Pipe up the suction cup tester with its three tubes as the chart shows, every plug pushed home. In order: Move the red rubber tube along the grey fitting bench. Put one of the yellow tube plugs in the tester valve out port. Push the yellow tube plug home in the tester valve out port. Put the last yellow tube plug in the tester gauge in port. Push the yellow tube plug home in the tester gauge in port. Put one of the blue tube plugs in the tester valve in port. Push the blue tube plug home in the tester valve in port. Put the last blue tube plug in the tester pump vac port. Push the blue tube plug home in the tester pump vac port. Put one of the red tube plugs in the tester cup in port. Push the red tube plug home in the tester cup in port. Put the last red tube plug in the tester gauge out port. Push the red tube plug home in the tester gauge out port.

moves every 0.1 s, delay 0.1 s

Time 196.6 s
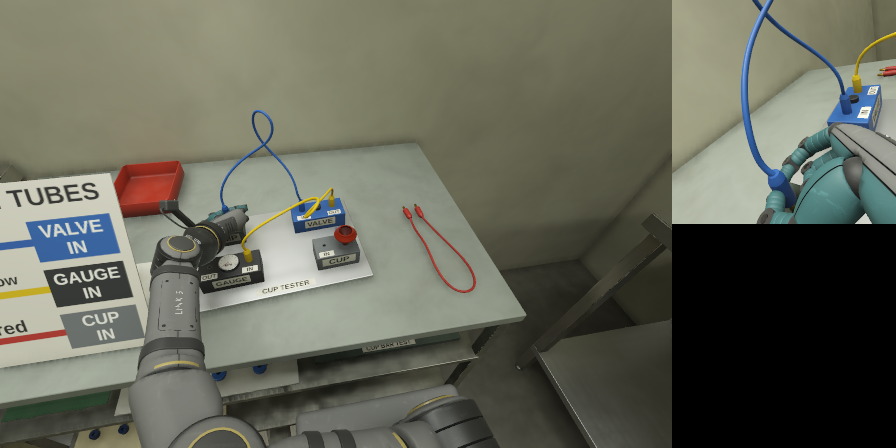C546 R440621376456547577589509546003t516527590i517548592m506538553e473589258 E490546

R501505500
R502506500
R501507500t501508497i501491495
R501507500t501510496i501490494
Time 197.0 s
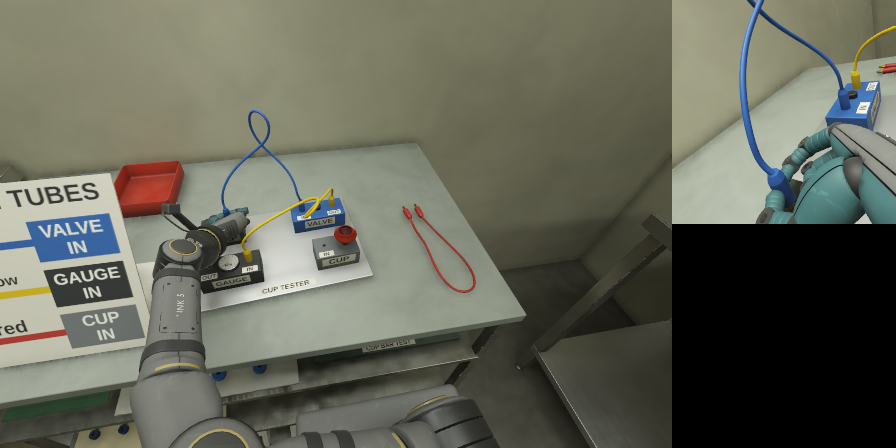C546 R440622376456547577588509546003t516527590i517548592m506538553e472590258 E490546

R500506500t500512495i500488493
R501505501t500514493i499487491
Rt500515492i499486490
Rt500516492i501484489
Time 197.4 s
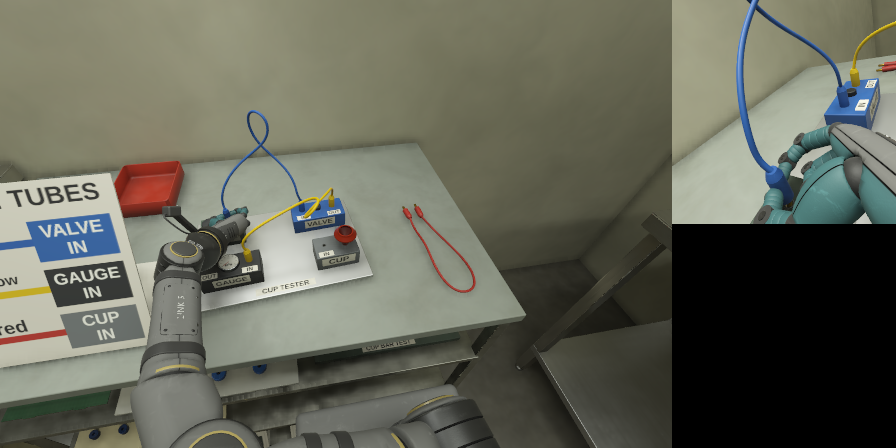C546 R440623376456547577588509546003t518528590i518548591m506538553e472591258 E490546

hold
hold
hold
R500501500t500508496i501491495
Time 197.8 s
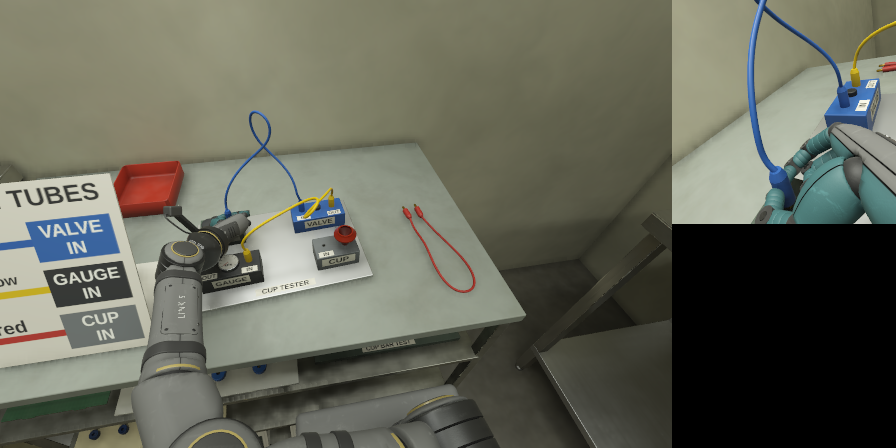C546 R440624377456547577589508546002t517528589i516548591m506538553e472591258 E490546

R501498500499500499500t499500500i500499500
R501497500497500497500t500499500i500501500
R501495500495499495500t500499500i500502500
R502491500491499492500t500498500i500502500
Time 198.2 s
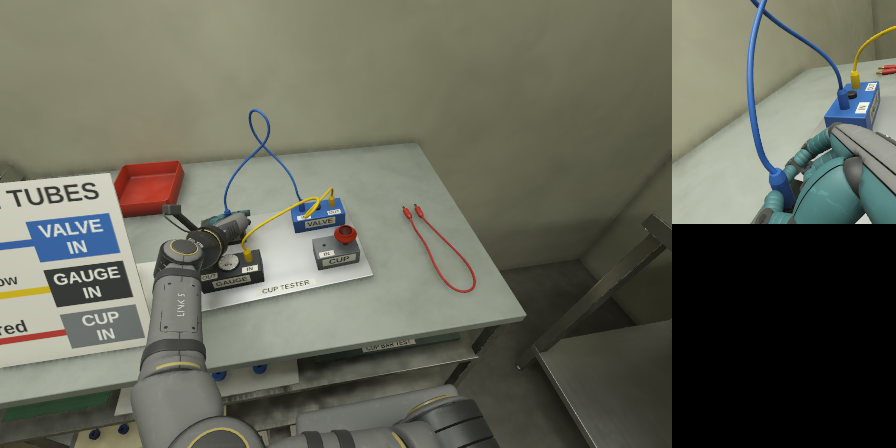C546 R440623376457549576589507546005t517526590i515550592m506538553e473590258 E490546

R502486500488499490500
R502483499486500488500t500498499i500501499
R502483499486500487500t500499500i500502500m500500501
R501488499490499491500t500501500i500503500m500499503
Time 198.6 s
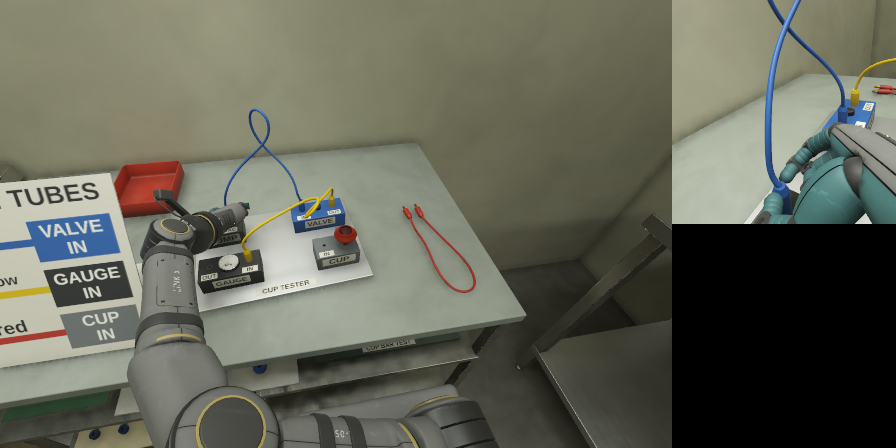C546 R441619376464564567589503546008t517524589i515552591m506538553e475583263 E490546

R501494500t499501501m500500505
Rm500500505
Rt498500500m500500505
Rt499500500m500499504
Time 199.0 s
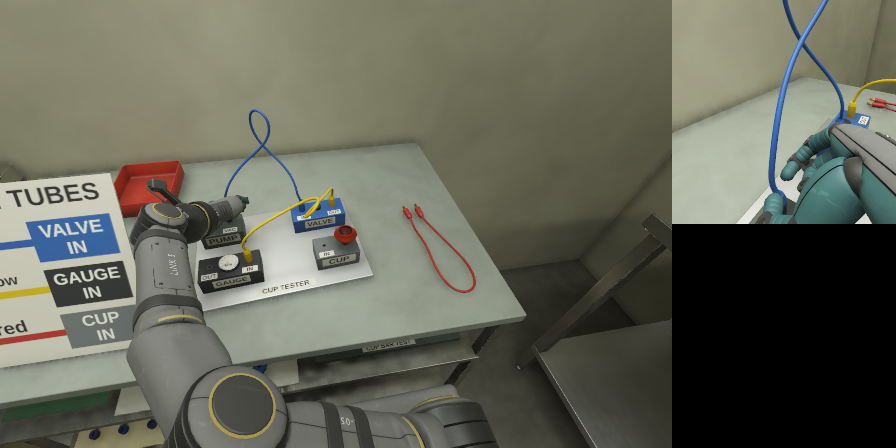C546 R441617375467571563589500546008t516525590i515554591m506537559e476580266 E490546

Ri499500500
hold
Rt500505500i500495500m500500501
R502500501
Ri501495500
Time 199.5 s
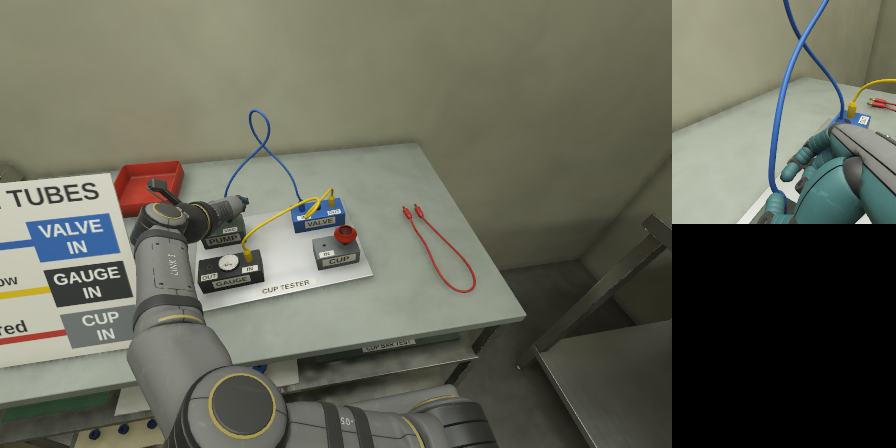C546 R441617375467571563589500546003t515528590i515551592m506536562e476580266 E490546

Ri501495500
Ri501495500
Rt499502500i500495500
Rt499503501i500496500
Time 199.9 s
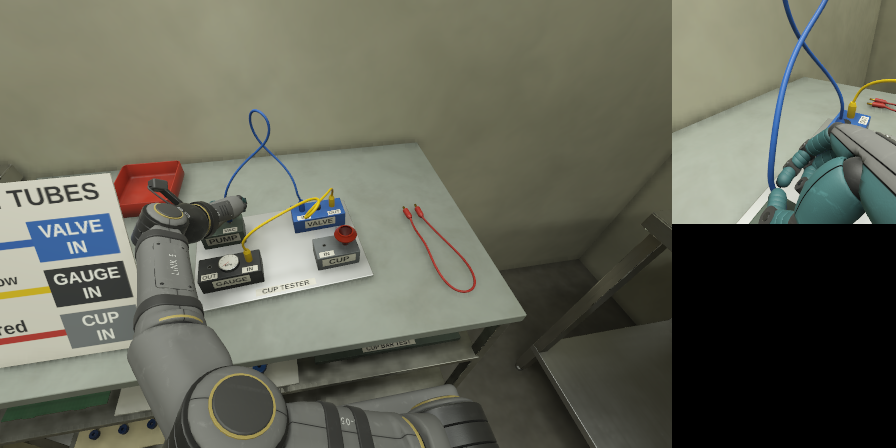C546 R441617375467571563589500546000t515530590i516546592m506536562e476580266 E490546

Rt500504501i500497500
Rt500504500
Rt501505499i501495498
R501501501t500505499i501495498
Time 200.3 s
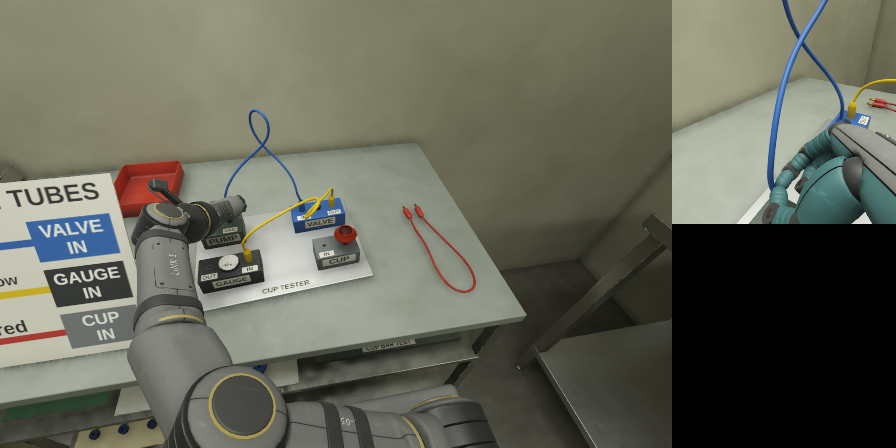C546 R441617375467571563589500546000t514533591i516543592m506536562e476580266 E490546

R501503501t500501499i500498499
R501506501t502510494i502491493m500500499
R501507501t503517489i504485488m500500497
R500509501t504523483i505480482
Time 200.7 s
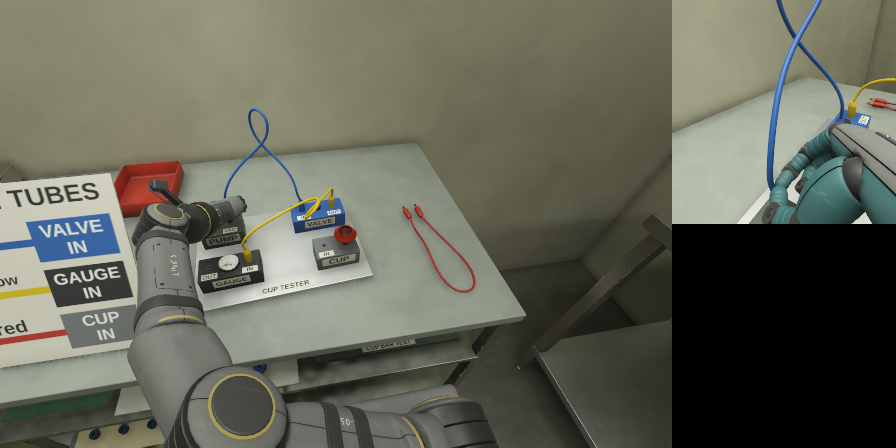C546 R441618376467570563589500546000t515534590i516542591m506536562e476580266 E490546

R499509502m500500497
R498512502m500500497
R499514503
R499515503m500500497
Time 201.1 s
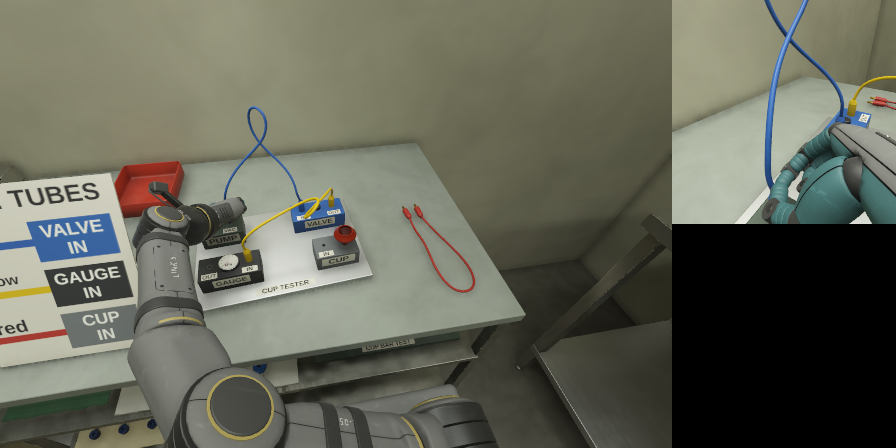C546 R441619376467570563589500546000t516535590i516542591m506536558e476581267 E490546

R500516504499501499500t502520485
R500517504i504482485m500500497
hold
Rm500501498
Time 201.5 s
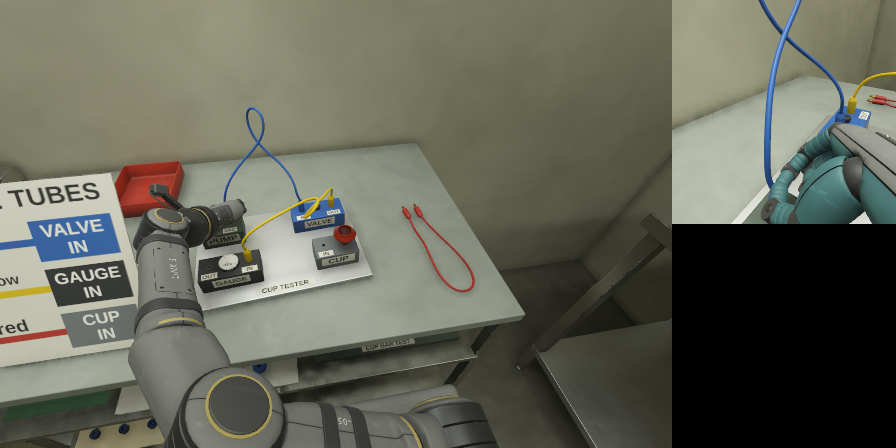C546 R440620376467570563589500546000t517535589i517541590m506536555e475582267 E490546

hold
hold
Rm500501499
hold
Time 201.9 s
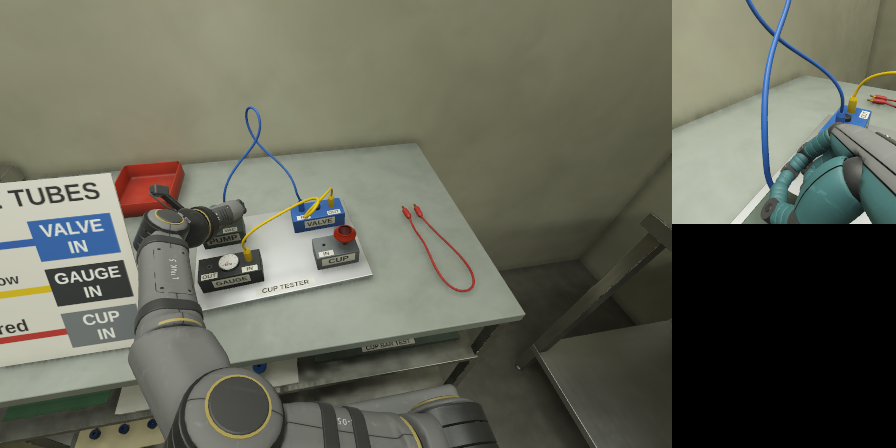C546 R440620376467570563589500546000t517535589i517541590m506537553e475582267 E490546

hold
hold
R500512503
R501509502t501518488i503485488m500499501
R502505499t499505496i501497496m500499504
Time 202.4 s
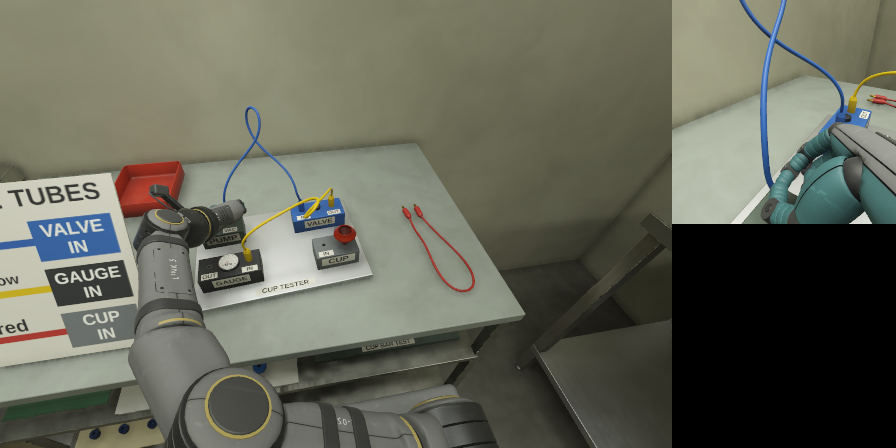C546 R440620376467570563589500546000t517535589i517541590m506538552e475582267 E490546

R505498495t498492502i498511501m500497507
R507488491t497487502i497515502m500499507
R511474488t496485502i497513502m500500505
R515463489499500499500t498491501m500501504
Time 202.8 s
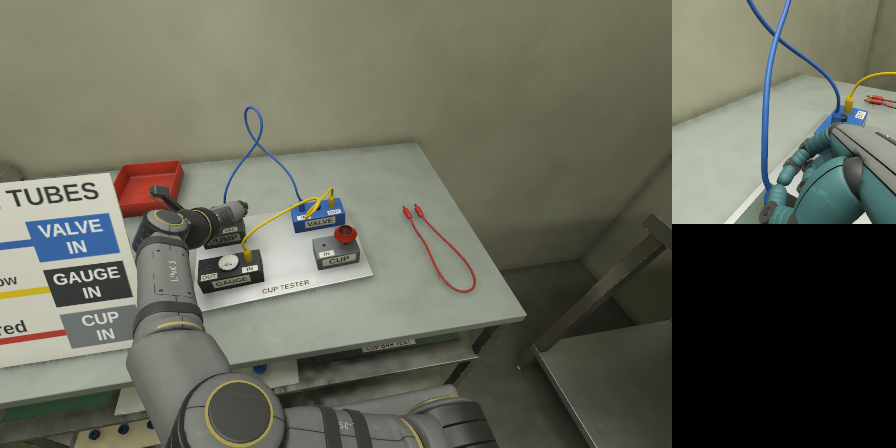C546 R442618373468571563589500546005t515526591i515553591m506536560e477579263 E490546

R519457493498500497500t500497500
R523454499498500496500
R530456506498500496500t500501499
R538461512498500496500
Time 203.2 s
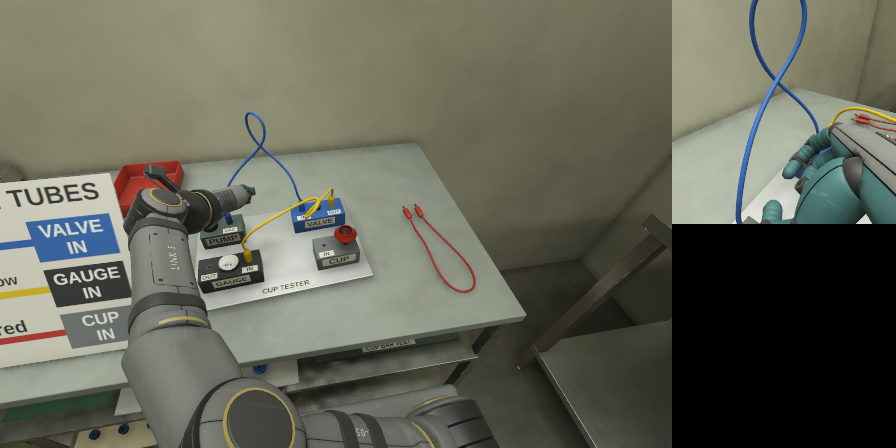C546 R448605370469573561589498546013t514521591i514557592m506536563e482573261 E490546

R546470517497501497500
R553477521497501497500
R556484524497501497500
R558489525497501497500
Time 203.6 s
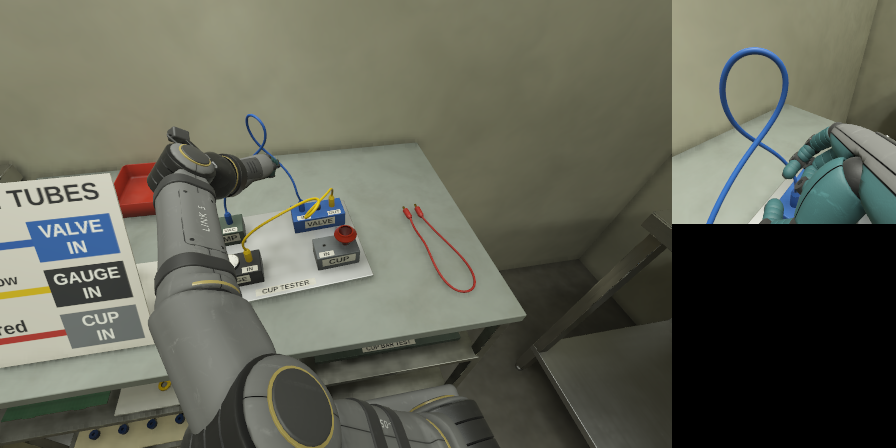C546 R463593375473576559589496546013t514522590i514557592m506536563e488565264 E490546

R557495526497501497500
R556501526496501497500
R554510528496501497500
R552517529496501496500
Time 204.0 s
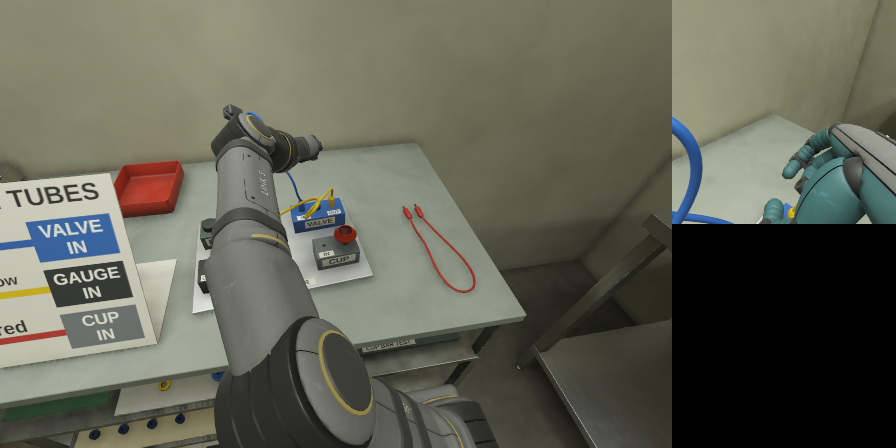C546 R482591384476579556589495545013t514522590i514557592m506536563e494560269 E490546

R551524530495501496500
R550526529495501496500
R546525527495500496500
R540522523496500496500
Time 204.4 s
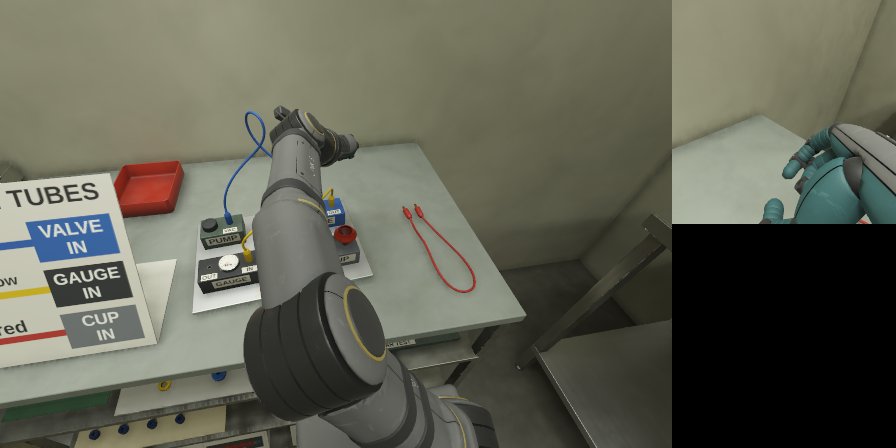C546 R501598394481583552589493544013t514522590i514557592m506536563e497559278 E490546

R530516518
R521511512498500498500
R511506506
hold
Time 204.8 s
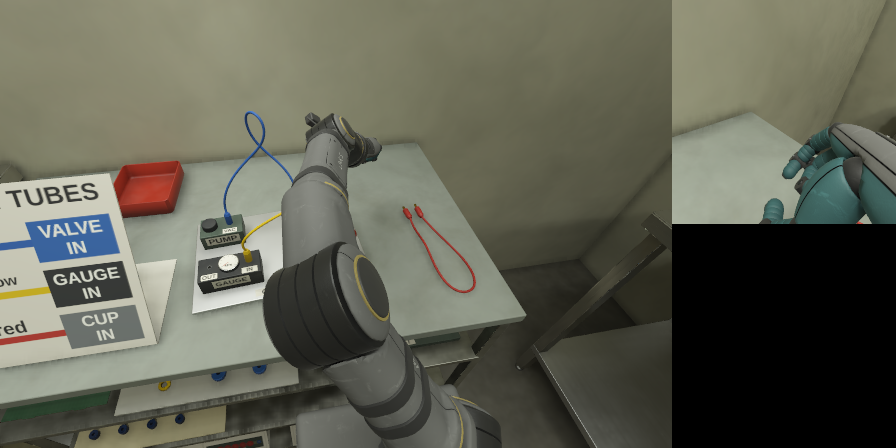C546 R512605401484586548589492545013t514522590i514557592m506536563e498560286 E490546

R501500501
hold
hold
B499499500
B495493500
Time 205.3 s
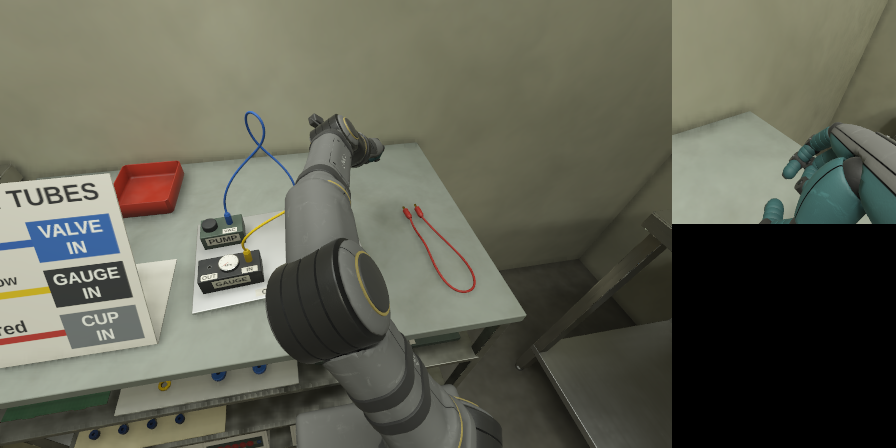C546 R513605402484586548589491545013t514522590i514557592m506536563e498561287 E490546

B486481500
B476468500
B469459499
B466455499
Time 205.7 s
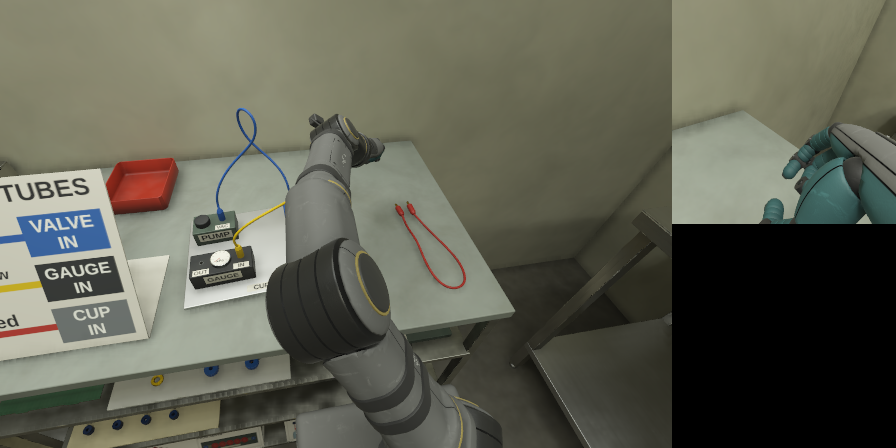C546 R514606402485587548589491545013t514522590i514557592m506536563e501561286 E490546

B468457499
B473465500
B482477500
B492490500
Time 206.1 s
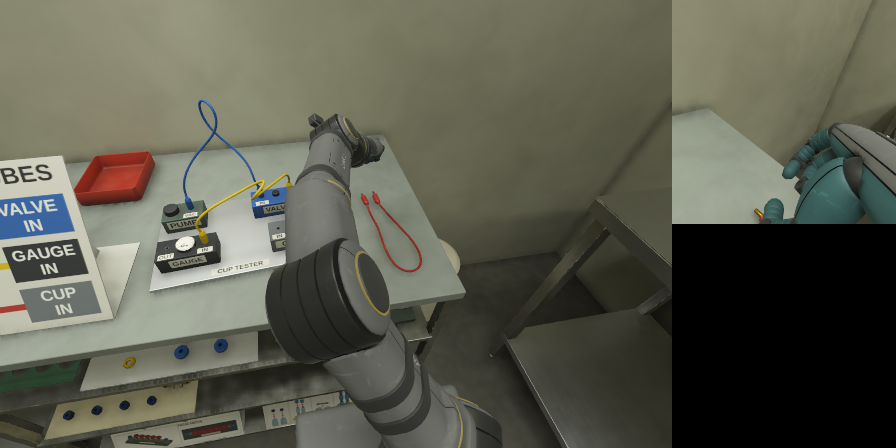C546 R513605402484586548589491545013t514522590i514557592m506536563e497561288 E490546

hold
hold
hold
hold
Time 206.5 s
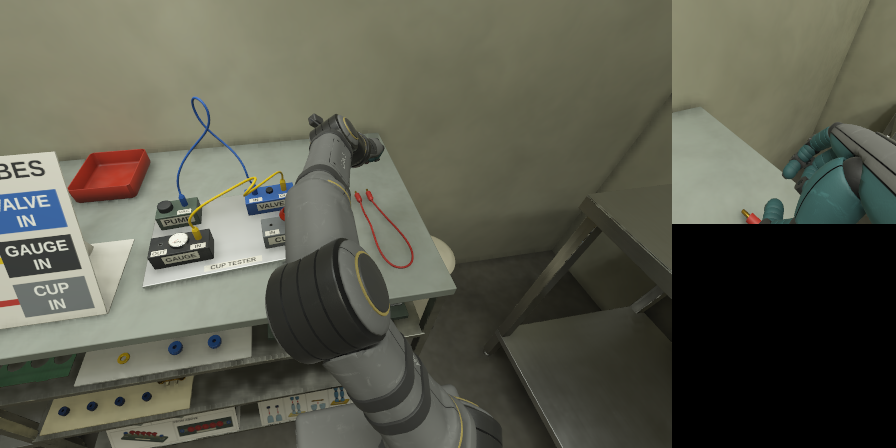C546 R513606402484586548589491545013t514522590i514557592m506536563e499561287 E490546

R502506500
R502515500
R504530500
R506541500
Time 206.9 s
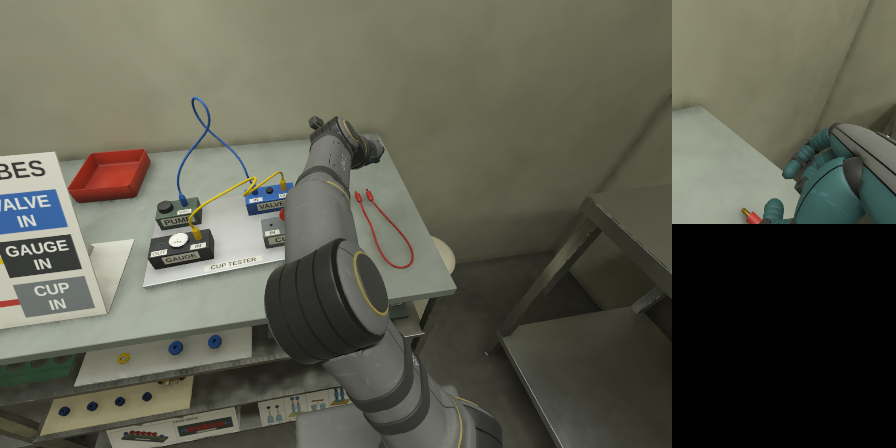C546 R513607402484586548589491545013t514522590i514557592m506536563e498561287 E490546

R507548500
R506549500
R504540500
R503529500
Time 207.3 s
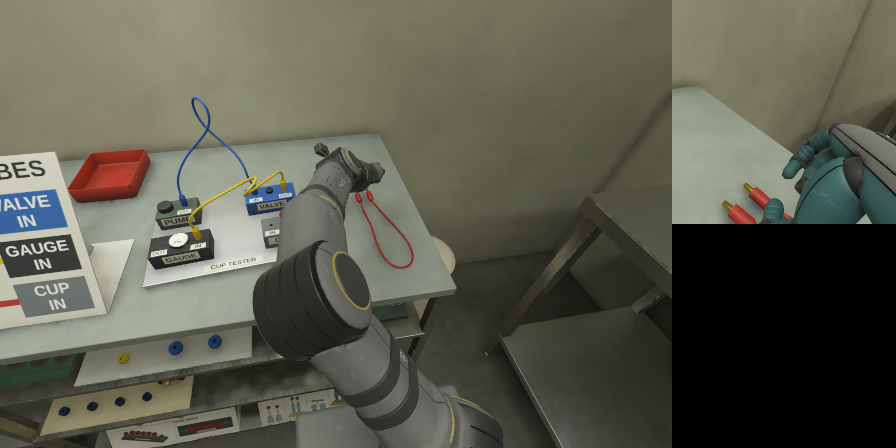C546 R515623401484586548589491545013t514522590i514557592m506536563e494565290 E490546

R502515500
hold
hold
hold
